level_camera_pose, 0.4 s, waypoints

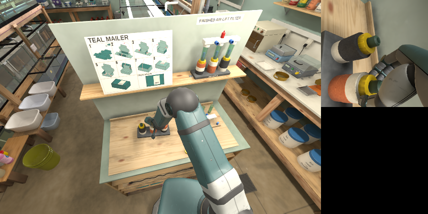R -59 804 515, 22 93 30, -80 0 60, 37, tips 15 20 124, 21 73 125, 4 72 125. Base. Head 14 49. Camera 1808, 0 76 65, 100 0 0
R485701379522593530420500560037t500500500i500500500m500500500 B500500500 E500500

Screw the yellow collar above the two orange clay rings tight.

R485701379517597516431500573023t502520495i500485497m500494498 B500500501
